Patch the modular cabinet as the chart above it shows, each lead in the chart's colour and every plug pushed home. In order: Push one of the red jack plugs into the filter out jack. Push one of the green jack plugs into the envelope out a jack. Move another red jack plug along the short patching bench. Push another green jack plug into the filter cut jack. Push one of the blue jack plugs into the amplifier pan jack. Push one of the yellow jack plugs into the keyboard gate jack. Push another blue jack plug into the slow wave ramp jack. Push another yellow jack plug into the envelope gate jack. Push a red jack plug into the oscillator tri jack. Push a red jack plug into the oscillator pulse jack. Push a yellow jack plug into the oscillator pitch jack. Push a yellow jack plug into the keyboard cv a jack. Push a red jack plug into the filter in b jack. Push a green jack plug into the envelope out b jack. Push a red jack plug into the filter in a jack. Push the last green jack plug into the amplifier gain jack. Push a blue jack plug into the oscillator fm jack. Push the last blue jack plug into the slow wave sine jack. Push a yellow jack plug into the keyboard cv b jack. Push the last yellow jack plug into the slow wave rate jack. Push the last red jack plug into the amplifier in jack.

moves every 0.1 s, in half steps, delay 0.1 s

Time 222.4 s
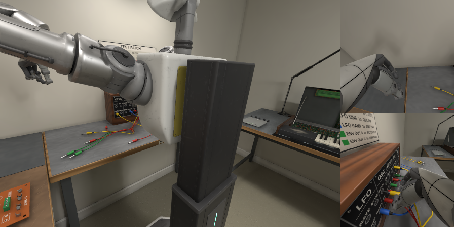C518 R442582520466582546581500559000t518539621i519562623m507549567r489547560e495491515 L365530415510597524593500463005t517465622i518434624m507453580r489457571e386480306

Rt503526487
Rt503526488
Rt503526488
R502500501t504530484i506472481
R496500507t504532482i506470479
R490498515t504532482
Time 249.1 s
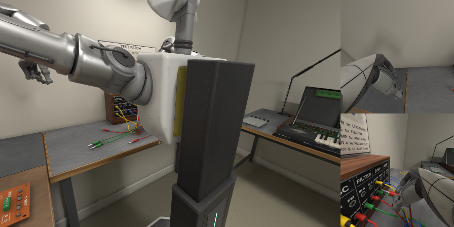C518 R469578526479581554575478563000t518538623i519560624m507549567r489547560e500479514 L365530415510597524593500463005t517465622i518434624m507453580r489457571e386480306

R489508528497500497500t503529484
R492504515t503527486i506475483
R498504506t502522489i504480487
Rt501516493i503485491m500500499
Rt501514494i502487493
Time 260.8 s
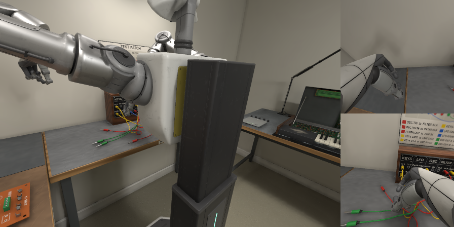C518 R433580465455587479449495586005t517536622i518566624m507547580r489543571e489473503 L365530415510597524593500463005t517465622i518434624m507453580r489457571e386480306

R456556429492450501500e470550498
R462558443493462499500e467556492
R472554459496478499500
R484544476497490500500
R492532488
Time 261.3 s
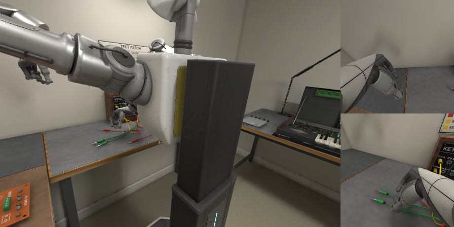C518 R422595447469585458420500560005t517536622i518566624m507547580r489543571e480485501 L365530415510597524593500463005t517465622i518434624m507453580r489457571e386480306

R498518496
R500508500
hold
R503500500
hold
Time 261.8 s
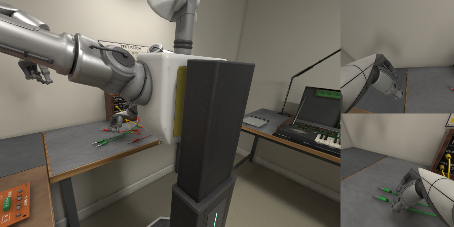C518 R421599446469585457420500559005t517536622i518566624m507547580r489543571e479490501 L365530415510597524593500463005t517465622i518434624m507453580r489457571e386480306

hold
R495502488504500501500
R486510477509502502500
R478522465513502503500
R473534458516502506500e451546452
R479542463514502505500e465566470
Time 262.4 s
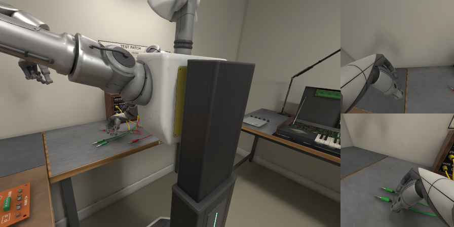C518 R418602442467586462420496560005t517536622i518566624m507547580r489543571e473493496 L365530415510597524593500463005t517465622i518434624m507453580r489457571e386480306

R487544475510502504500e477568480
R494536489506502502500e486548488
R500524497
R501512498
R503506500
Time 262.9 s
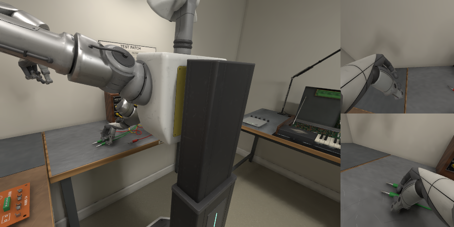C518 R413612436465588469421489560005t517536622i518566624m507547580r489543571e467506490 L365530415510597524593500463005t517465622i518434624m507453580r489457571e386479306

R504500498498500499500e503508505
R505500497495500496500e509508514
R505500497494500492500e513512519
R508500497492498491500
R510502495492494491500e516506522
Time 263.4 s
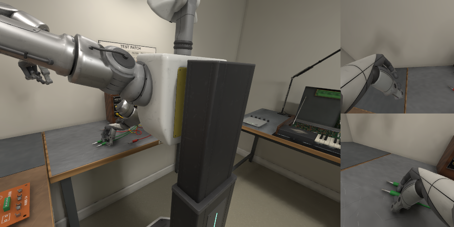C518 R414613436467589468421492561004t517536622i519565623m507547580r489543571e469508493 L365530415510597524593500463005t517465622i518434624m507453580r489457571e386480306

R512504495494490492500i500501501e517508523
R511500494495492493500e514510520
R510500495497494497500t500499501e512512516
R507500495e506510508
R505500497500498500500t500499500i499499500e503504503
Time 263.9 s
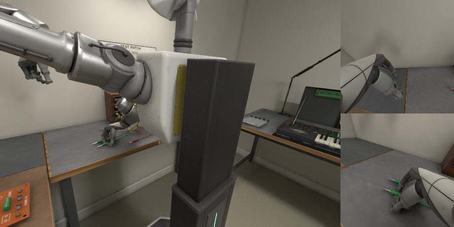C518 R416613434474589462417500556005t517536622i519567624m507548581r489543571e472510498 L365530415510597524593500463005t517465622i518434624m507453580r489457571e386479306

hold
hold
R504498498t500502500i500497500
Rt501505500i501494500
hold
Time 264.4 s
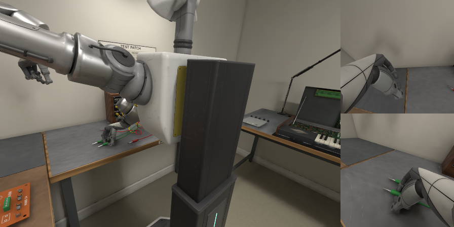C518 R416613434474589462417500556005t517535622i518567624m507547581r489543571e473510498 L365530415510597524593500463005t517465622i518434624m507453580r489457571e386479306

R503496500t501505500i501497500
R503492500t501509497i502490495m500500498r500500499
R503486500t502519491i504480488m500500496r500500497
R506474502t502521490i504478486
R508462507t501515493i503485491m500500497r500500497
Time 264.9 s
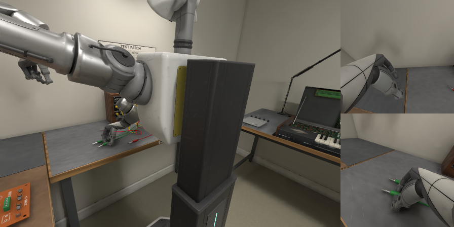C518 R416612434474589462417500556000t518539622i519563624m507548579r489543570e473509498 L365530415510597524593500463005t517465622i518434624m507453580r489457571e386479306

R517446517t501511496i502489494m500500497r500500497
R529434528500502500500t501511496m500500497r500500497
R547426546500512500500t501513495i502487493m500500497r500500497e543428533
R559426563498522499500t501516494i503484492m500500497r500501497e553432533
R567432572498534499500t502519492i504482490m500500497r500501497e559442539
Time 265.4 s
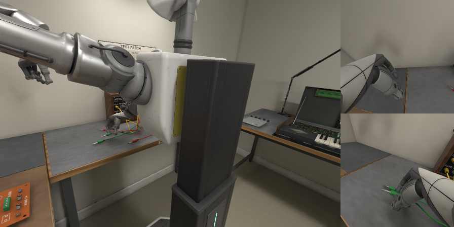C518 R422598440473589463419500559000t518539622i519563623m507548574r489544565e480496503 L365530415510597524593500463005t517465622i518434624m507453580r489457571e386479306

R572440576498544499500t502521491i504480488m500500497r500501497e558458534
R573450577500552497500t502524489i505477486m500500497
R572458579501554498500t503526487i506475484m500501497r500501498
R569464576501556498500t503526487
R566468574500556497500t503526487r500502499e540486519
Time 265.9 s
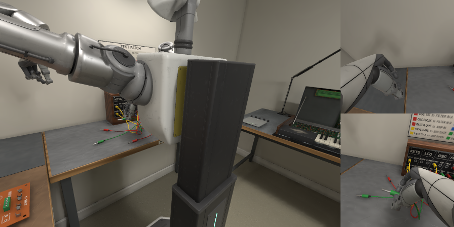C518 R439583460461589475447501585000t518540622i519562623m507548569r489545561e495485513 L365530415510597524593500463005t517465622i518434624m507453580r489457571e386480306

R564474572500556497500t503526487e536486516
R561476572498558499500t503526487e538492517
R560480574500558500500t503526487e541496523
R559484575501558498500t503526487e543498524
R559488575500558497500t503526487e545500521
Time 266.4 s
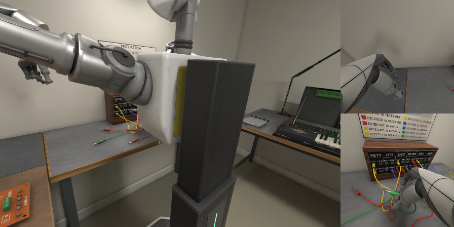C518 R455576480454589495495502600000t518540622i519562623m507549568r489547560e506482518 L365530415510597524593500463005t517465622i518434624m507453580r489457571e386480306

R558488577498558499500t503526487e552500522
R558492583500556500500t503526487e560502523
R558496588501556498500t503526487
R559502594500556497500t503526487
R556508600498554499500t503526487
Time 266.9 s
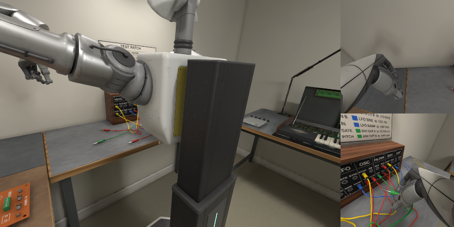C518 R470573502458589517544503590000t518540622i519562623m507549568r489547560e521482524 L365530415510597524593500463005t517465622i518434624m507453580r489457571e386480306

R551518603500548500500t502521490i504480488m500500499
R544526605500542500500t501517493i503483491
R531540604500528500500t502518492i504483490e546522511
R518552598500514500500t502521491i502480488
R502558579t503524489i501478486
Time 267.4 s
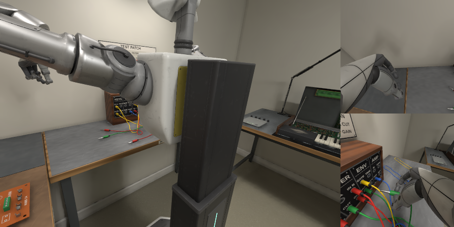C518 R482579529468590530575504566000t518540622i523562623m507549567r489547560e539486529 L365530415510597524593500463005t517465622i518434624m507453580r489457571e386480305

R490556560t503526487i505476484
R484546539t503526486
R483534522502500501500t503527486i506474483
R486520509t503527486
R493510502t503525488i505476485
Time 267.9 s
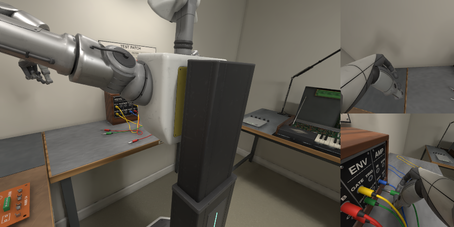C518 R480592544470590531577504564000t518540622i519562623m507549567r489547560e539495530 L365530415510597524593500463005t517465622i518434624m507453580r489457571e386480305

Rt502520491i504481489r499500499
Rt501514495i503486493m500501499r499501499
Rt501512495i502488494r500500499
Rt501513495m499500500
R500500500t501513495m500499501r500499501
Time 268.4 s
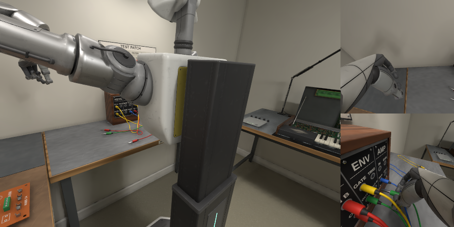C518 R479594544469590531577504564000t518540622i520562623m507549566r489547559e538496531 L365530415510597524593500463005t517465622i518434624m507453580r489457571e386480305

R495498506498500499500t501513496
R489498509t501513495
R488498511498502499500t501513495
R489500512498502499500t501513495
R492498512t501513495
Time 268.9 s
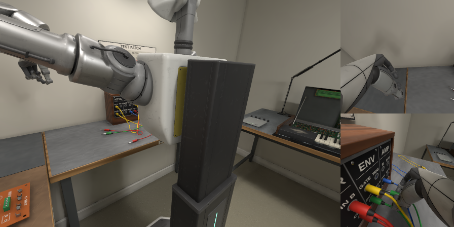C518 R477594546470590531577504564000t518539622i519562623m507548567r489546560e536496530 L365530415510597524593500463005t517465622i518434624m507453580r489457571e386480305

R494498510t501513495
R496498507t501515494i503486493
R498498506t502517493i504483491
R499498504t502520491i504480489
Rt503523490i505478487
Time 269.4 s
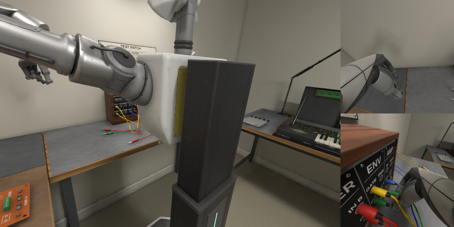C518 R475594548471591530577504564000t518540622i519562623m507548567r489546560e535496530 L365530415510597524593500463005t517465622i518434624m507453580r489457571e386480305

Rt503525488i505476485
Rt503528486i506474483
Rt503528486
R497498503t503528486
R496498505t503528486
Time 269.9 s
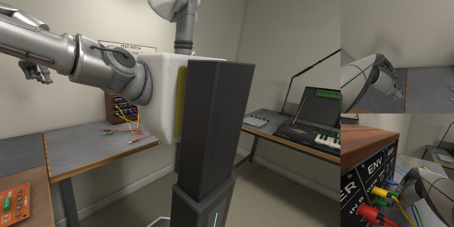C518 R475594548470591530577504564000t518540622i519562623m507548567r489546560e535496530 L365530415510597524593500463005t517465622i518434624m507453580r489457571e386480305

R496500507t503528486
R496500507t503528486
Rt503528486
Rt503528486
Rt503528486
Rt503528486
Rt504531483i507471480
R499500502506502505500t504533481i507469477
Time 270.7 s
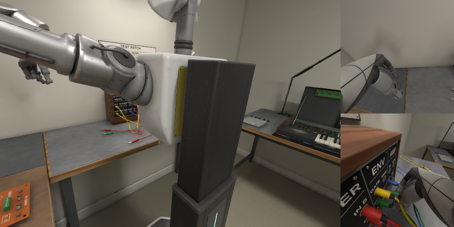C518 R474594550470590530577504564000t518540622i519562623m507548567r489546560e535497530 L365530415510597524593500463005t517465622i518434624m507453580r489457571e386480306

R499500502515502513500t505534480
R495500506520502517500t505534480
R491500511518502516500t504534480i507468476
R489500512515502510500t504534480
R490502515510502506500t504534480
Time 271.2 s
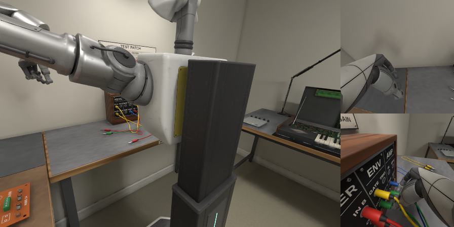C518 R473594551462583540577504564000t518540622i519562623m507548567r489546560e534498531 L365530415510597524593500463005t517465622i518434624m507453580r489457571e386480306

R490502515t504534480
R490502515t505534480
R490502515t505534480
Rt505534480
Rt505534480
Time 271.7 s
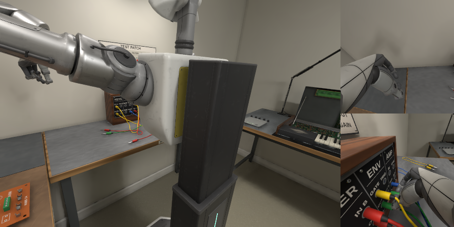C518 R472593552460580544577504564000t518540622i519562623m507548567r489546560e534499531 L365530415509597524593500463005t517465622i518434624m507453580r489457571e386480306

Rt505534480
R491502513t505534481i508468477
R496502507t503526487i506475484m500499503r500499502
R503500500t501509496i502490495m500498508r500499506
R505500497500500500500t500497500i500502500m500499507r501496508
R508502494500498500500t499496500i499504500m500500506r501498508e500496500
R513502488t499495500i499504500m500500503r500499506e500496500
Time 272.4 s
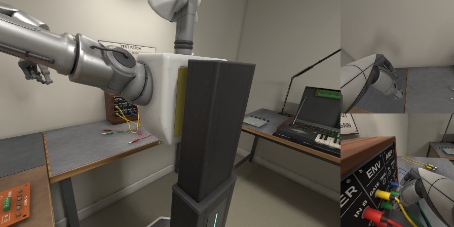C518 R472593552459580544577504564000t518539622i519563624m507546574r489545565e534499531 L364530415510597524593500463005t517465622i518434624m507453580r489457571e386480306

R517504480e497500500
R517504480i499503501m499500502
R513502485t500498500m499500502
R509500492i500501500m500500502
Ri500499500m500500503
